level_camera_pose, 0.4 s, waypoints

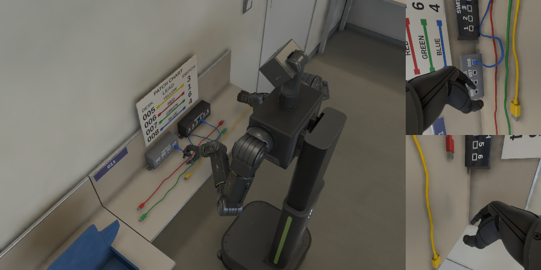R 201 1475 1491, 23 68 70, -94 -1 33, 16, tips 13 19 104, 13 59 105, 6 36 62, -9 34 55, -18 33 50. L -114 1474 1078, -65 69 -31, 44 1 -90, 16, tips 13 -19 104, 13 -59 105, 5 -37 62, -8 -34 55, -18 -33 50. Base. Camera 1554, -2 77 64, 100 2 0
R550869623523568570406499533016t500500500i500500500m500500500r500500500l500500500 L472869520435569469544501410016t500500500i500500500m500500500r500500500l500500500 B500500500

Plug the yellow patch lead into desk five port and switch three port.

R568876633545567559420500560016i500500499 L475875511446569451567500426016t500499500i501500500r500500499l500500499
